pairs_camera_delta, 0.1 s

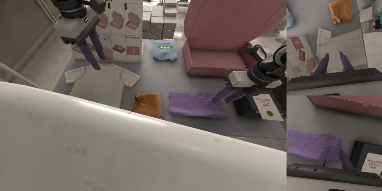R 349 20 460, 0 47 88, 100 4 -2, 46. L -176 -136 412, 0 47 88, -22 86 -45, 46. Base. Head 15 62. Camera 1263, 0 -47 -88

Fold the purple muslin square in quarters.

R: position x=+13 y=+14 z=-8 rotation rx=+0.0 ry=+1.2 rz=+2.2 | L: position x=+1 y=+0 z=+0 rotation rx=+0.0 ry=-0.1 rz=+0.0 | base forward=+0 left=+0 turn_left=+2.0
